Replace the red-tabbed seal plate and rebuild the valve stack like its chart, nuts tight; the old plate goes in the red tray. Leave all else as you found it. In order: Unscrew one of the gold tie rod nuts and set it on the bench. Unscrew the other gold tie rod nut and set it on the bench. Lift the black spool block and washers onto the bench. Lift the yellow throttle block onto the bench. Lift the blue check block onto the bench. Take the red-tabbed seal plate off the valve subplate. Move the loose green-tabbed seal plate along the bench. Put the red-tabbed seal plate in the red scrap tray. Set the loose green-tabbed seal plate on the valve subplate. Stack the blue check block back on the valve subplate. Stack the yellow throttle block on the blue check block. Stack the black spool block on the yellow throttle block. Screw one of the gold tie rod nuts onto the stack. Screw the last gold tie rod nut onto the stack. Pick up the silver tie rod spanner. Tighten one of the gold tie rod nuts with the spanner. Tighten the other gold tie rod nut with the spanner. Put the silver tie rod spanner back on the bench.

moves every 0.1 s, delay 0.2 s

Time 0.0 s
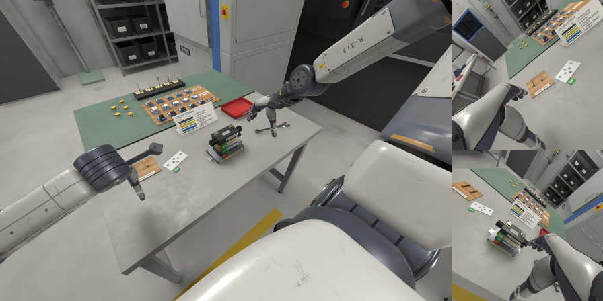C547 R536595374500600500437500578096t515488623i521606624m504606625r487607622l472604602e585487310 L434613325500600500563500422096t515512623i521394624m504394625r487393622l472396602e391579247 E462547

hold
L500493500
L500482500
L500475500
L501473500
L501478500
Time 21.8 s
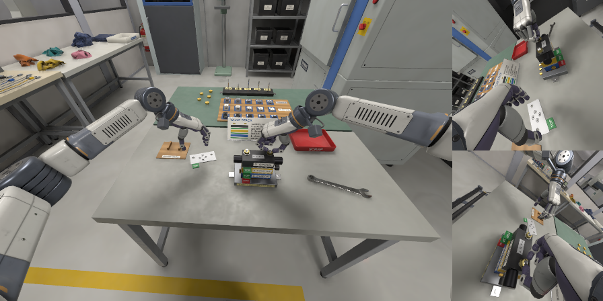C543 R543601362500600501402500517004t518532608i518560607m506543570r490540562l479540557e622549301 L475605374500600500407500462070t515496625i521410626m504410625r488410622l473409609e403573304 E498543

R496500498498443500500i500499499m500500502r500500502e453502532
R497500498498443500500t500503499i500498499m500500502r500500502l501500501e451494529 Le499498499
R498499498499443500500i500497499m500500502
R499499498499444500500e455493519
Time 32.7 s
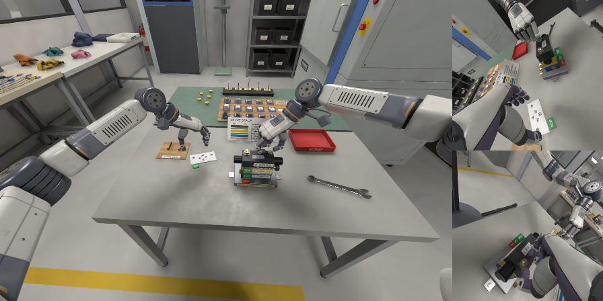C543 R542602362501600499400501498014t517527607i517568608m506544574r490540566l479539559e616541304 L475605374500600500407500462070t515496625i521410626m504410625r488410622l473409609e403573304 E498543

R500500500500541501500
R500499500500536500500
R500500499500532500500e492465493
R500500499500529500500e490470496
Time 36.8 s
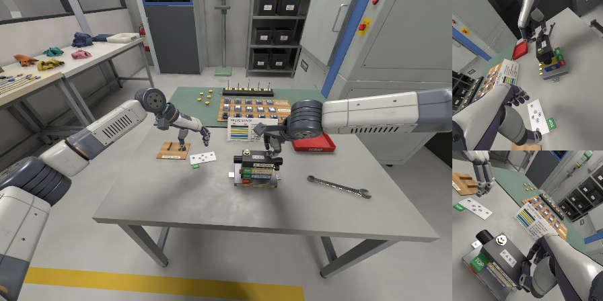C543 R542602361501600500467501595004t518533607i518560608m507544574r490540566l479539559e619527297 L475605374500600500407500462070t515496625i521410626m504410625r488410622l473409609e403573304 E498543

R500500502500466501500e512527498
R500500501500466501500t499501500e511539502
R500501501500464501500e507547506
R499501501500460501500t500502500e499548511
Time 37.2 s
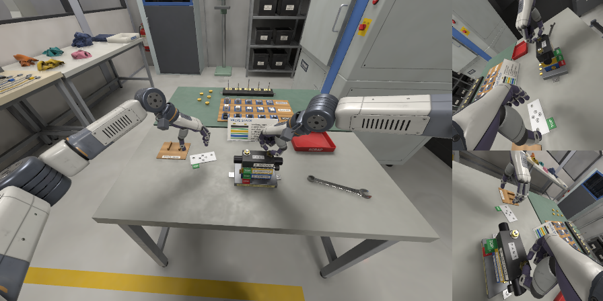C543 R542601361500600499426501567004t517532607i518560608m507544574r490540566l479539559e623536296 L475605374500600500407500462070t515496625i521410626m504410625r488410622l473409609e403573304 E498543

R500501501500457501500e490543516
R499501501500451500500
R498501500500445500500
R498500500500442500500
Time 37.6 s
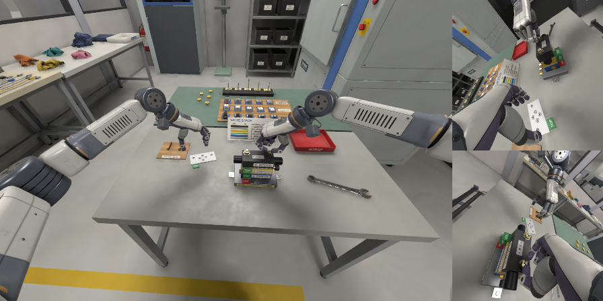C543 R542601362500600500403500523003t517533607i518560608m507544574r490540566l479539559e622550300 L475605374500600500407500462070t515496625i521410626m504410625r488410622l473409609e403573304 E498543

R498500499500442500500e455502532
R498500499500441500500e451494531
R499500499500442499500
R500500499500442499500e451488522
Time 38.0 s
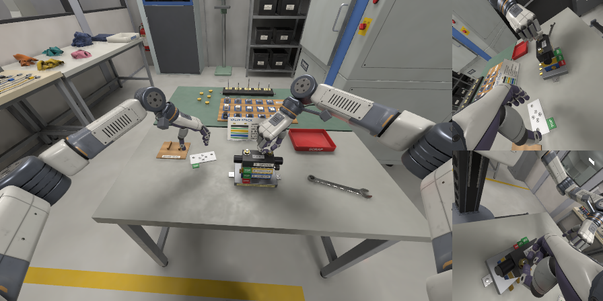C543 R541602361499600500423499437002t517534607i518560608m507544574r490540566l479539559e602555315 L475606374500600500407500462070t515496625i521410626m504410625r488410622l473409609e403573304 E498543

R500500499500442498500e455471516
R500500499500447498500e462467510
R501499500501455498500t500496500i499505501e473477506
R501499500500472499500t500491501i499510501
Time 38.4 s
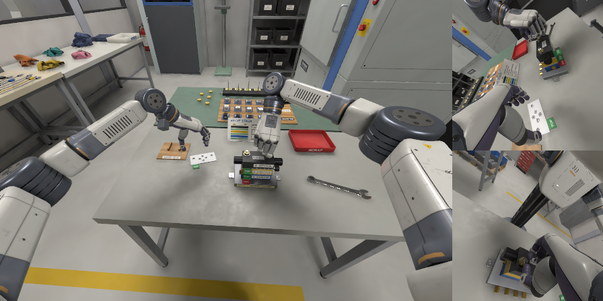C543 R541602361499600500496500400002t517534607i518559607m507544574r490540566l479539559e584546322 L475606374500600500407500462070t515496625i521410626m504410625r488410622l473409609e403573304 E498543

R502500500t500492501i499508500
R501500501500500500500t500495500i500504500
R500500501500503500500t500499499
R499500500500514500500e504500499
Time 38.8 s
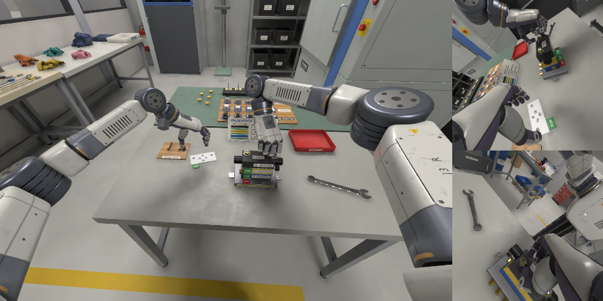C543 R541602361500600500529500404014t517527608i517568608m507544574r490540566l479539559e581544323 L475606374500600500407500462070t515496625i521410626m504410625r488410622l473409609e403573304 E498543

R500500500500528500500
R501500501500542500500e522501493
R501501501500551500500
R501500501500556500500
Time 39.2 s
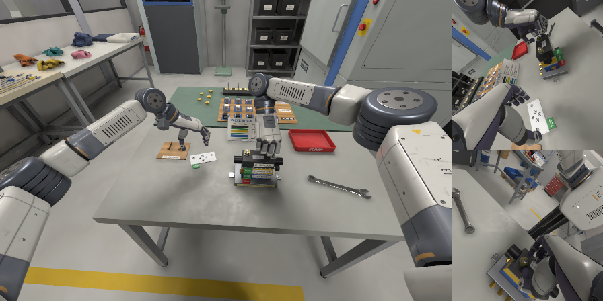C543 R541602361500600500501500400014t517526607i518568608m507544574r490540566l479539559e585544322 L475605374500600500407500462070t515496625i521410626m504410625r488410622l473409609e404573304 E498543

R501500501500558500500e547498479
R501500501500559500500
R501499500500558500500e548493470
R501500500501559501500
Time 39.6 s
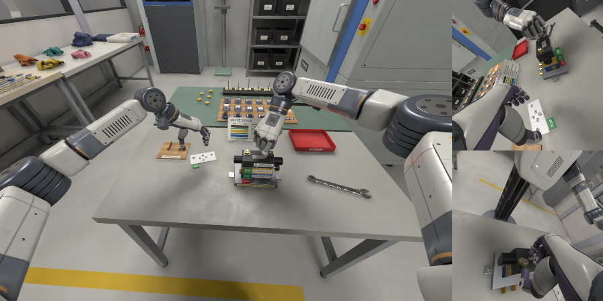C543 R542602361501600500428500431014t517526607i518568608m507544574r490540566l479539559e603544314 L475605374500600500407500462070t515496625i521410626m504410625r488410622l473409609e403573304 E498543

R501500500501558501500e539484466
R501499500501553501500
R500499499501546500500
R500500499501541500500e507472483
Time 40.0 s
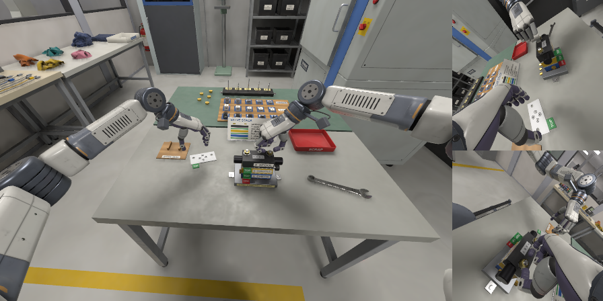C543 R542602362500600499400500508014t517526607i518568608m507544574r490540566l479539559e619538301 L475605374500600500407500462070t515496625i521410626m504410625r488410622l473409609e403573304 E498543

R500500500500536501500
R500499500500531501500
R500500499500529500500
R500500499500528500500e488475499
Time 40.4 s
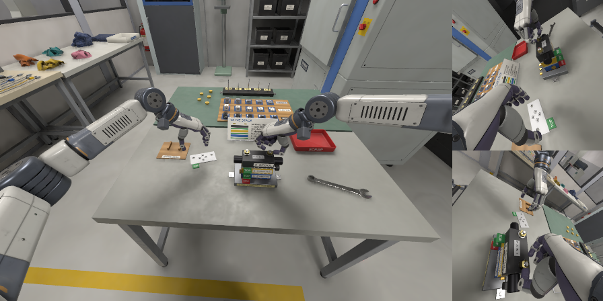C543 R542602362500600500420500560014t517526607i518568608m507544574r490540566l479539559e620526296 L475605374500600500407500462070t515496625i521410626m504410625r488410622l473409609e403573304 E498543

R500500499499530500500e495494502
R501501500500533500500e502512505
R501501501501535500500e502523510
R501499501500540500500e495522516
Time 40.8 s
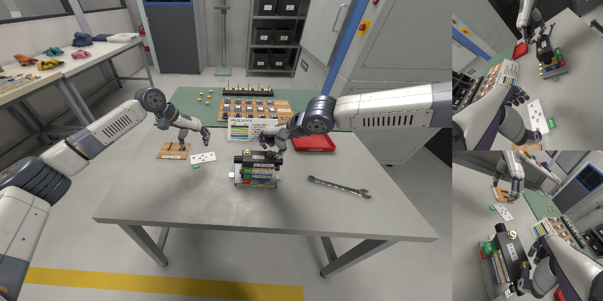C543 R542602361500600499452501588014t517526607i518568608m507544574r490540566l479539559e617522297 L475605374500600500407500462070t515496625i521410626m504410625r488410622l473409609e404573304 E498543

R500499500500549500500
R499500499500556499500
R499500499500558499500e453491530
R499500499499558499500
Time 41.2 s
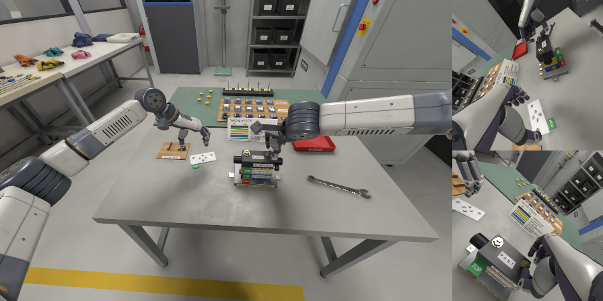C543 R543602361499600500513500599014t517526607i518568608m507544574r490540566l479539559e610527305 L474606374500600500407500462070t515496625i521410626m504410625r488410622l473409609e403573304 E498543

R499500499499558499500e452499526
R499501499499558500500e452499522
R499501499500558500500
R498500499500555499500t500505500i500495500e465509515
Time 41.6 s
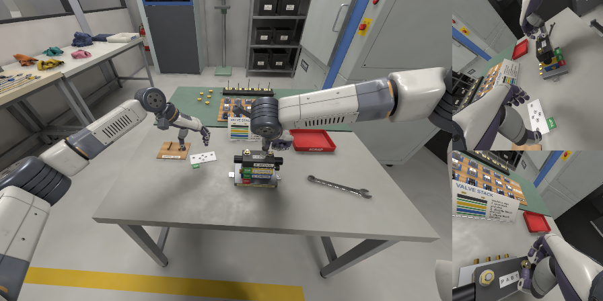C543 R543602361499600500583501556014t517526607i518568608m507544574r490540566l479539559e591526315 L475605374500600500407500462070t515496625i521410626m504410625r488410622l473409609e403573304 E498543

R498500499499548499500e471505510
R499500500499534500500i500495500e478497505
R500500500500516500500i500495500
Rt500501500i500500499
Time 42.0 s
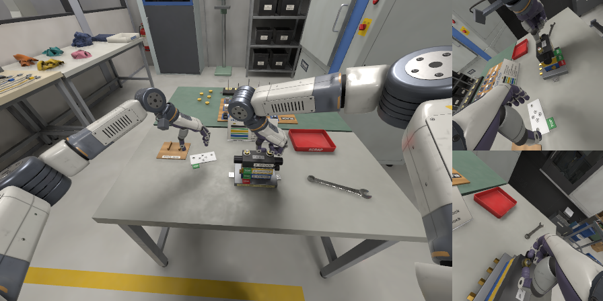C543 R542602360500600500599500485009t517530607i518564608m507544574r490540566l479539559e579527319 L475605374500600500407500462070t515496625i521410626m504410625r488410622l473409609e403573304 E498543

R499500500t500501500i500500499
Rt500502500i500498499
Rt500503498i501493498m500500499r500500499l500500499
Rt501510494i503485493m500500497r500500497l500500498
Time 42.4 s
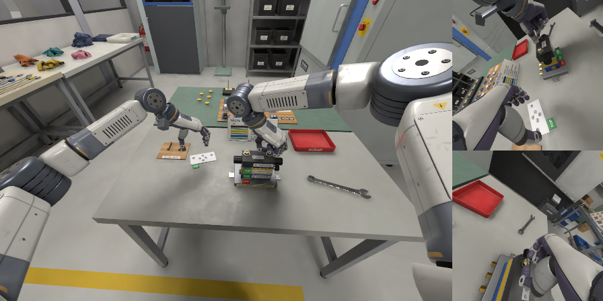C543 R542602360500600500597500477007t517532607i518564608m507544574r490540566l479539559e578527320 L475606374500600500407500462070t515496625i521410626m504410625r488410622l473409609e403573304 E498543

R500500500500489500500t502517490i504479488l501500497
R499500501500473501500t502514492m500500497r500500497
R499500501500458501500t502513493i503482489m500500497r500500497l501501498e517486490
R500500500500448500500t503511495i502484491m500500497r500500497l501501498
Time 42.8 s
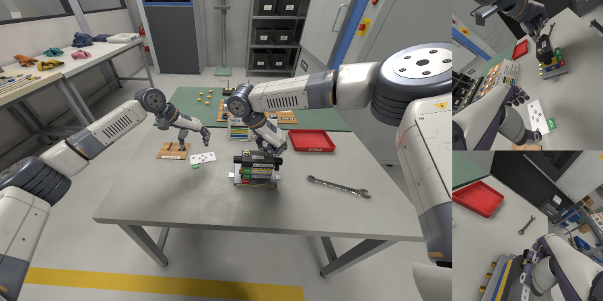C543 R542602360500600500599500488001t517536604i519561608m507544571r490540563l479539557e580526319 L474606374500600500407500462070t515496625i521410626m504410625r488410622l473409609e403573304 E498543

R500500500500443500500t502508495i501486492m500500497r500500497l500500498
R500500500500442500500t500497502i500499499m500500506r500501504l500499504e540493481
R500501501500441500500i500499499
R500500500500441500500t498496503e547502474
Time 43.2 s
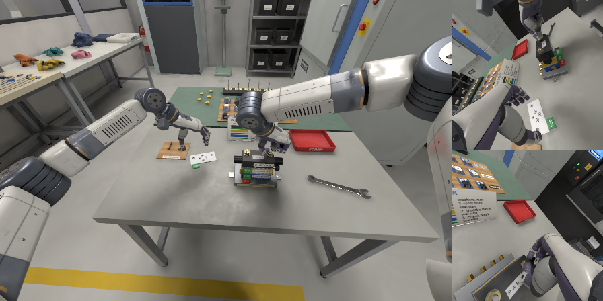C543 R543602361499600500587501549000t519537605i518560608m507544568r491540561l479540555e589522314 L475605374500600500407500462070t515496625i521410626m504410625r488410622l473409609e404573304 E498543

R500500500500442500500t499498501r499500502e552514472
R501500500500443500500t499498501
R501501501501448501500
R500501501501455501500
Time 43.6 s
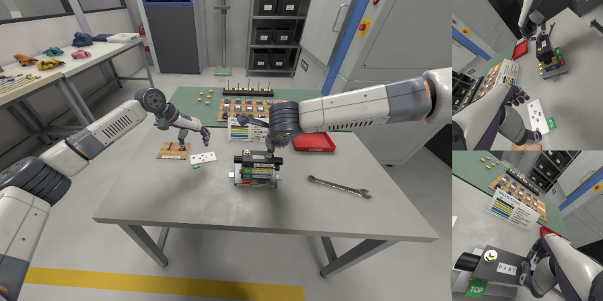C543 R542602361500600499511501599003t518534606i518560608m507544574r490540566l479539559e613525302 L475605374500600500407500462070t515496625i521410626m504410625r488410622l473409609e403573304 E498543

R500501501501460501500
R501501501500463500500
R501501502500464500500t499500500
R500501502500465501500t499501500e510530500
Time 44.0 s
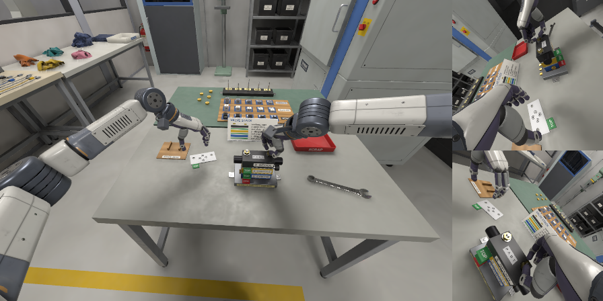C543 R542602361500600500450500587004t518533607i518560608m507544574r490540566l479539559e621530296 L475605374500600500407500462070t515496625i521410626m504410625r488410622l473409609e403573304 E498543

R499500501500464501500e509544504
R500501501500461501500e502548509
R500501501500457501500t499502500e492540515
R499502501500453501500
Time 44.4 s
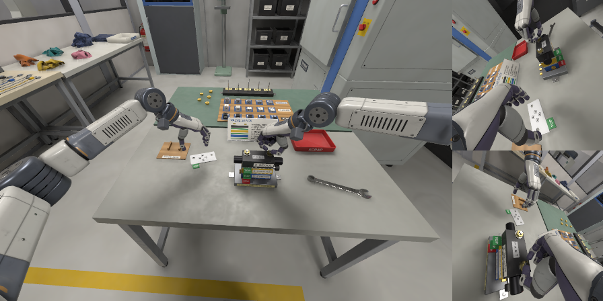C543 R542602361500600500418501557004t517533607i518560608m507544574r490540566l479539559e624540297 L475605374500600500407500462070t515496625i521410626m504410625r488410622l473409609e403573304 E498543

R498501500500447500500
R498500500500443500500t500501500
R498500500499442500500e457505533
R499500499499442500500
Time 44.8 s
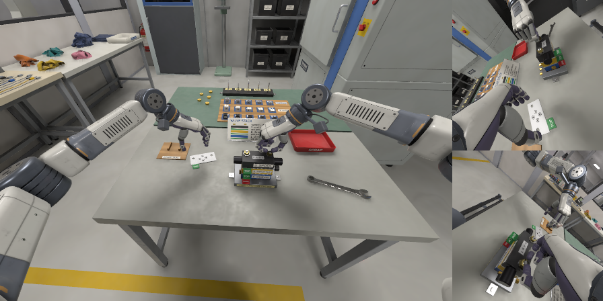C543 R542602362500600500402500481002t517534607i518560608m507544574r490540566l479539559e613554308 L475606374500600500407500462070t515496625i521410626m504410625r488410622l473409609e403573304 E498543

R499500499500442500500t501500500e451498528
R499500499500442500500t501499500e452494523
R500500498500441499500e454478518
R500500498500445499500e459467513
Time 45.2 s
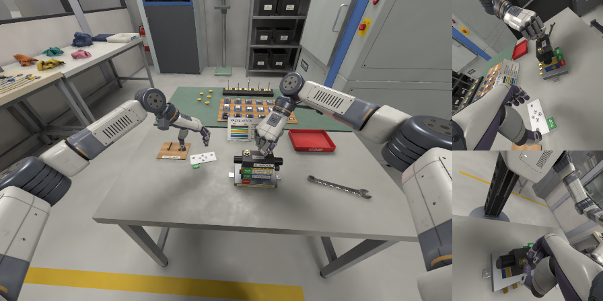C543 R541602361499600500448500415002t517535607i518560607m507544574r490540566l479539559e594554319 L475606374500600500407500462070t515496625i521410626m504410625r488410622l473409609e403573304 E498543

R501499499500452498500
R501500500500465499500t500492501i499509500e481486504
R501501500500483500500i499508500
hold
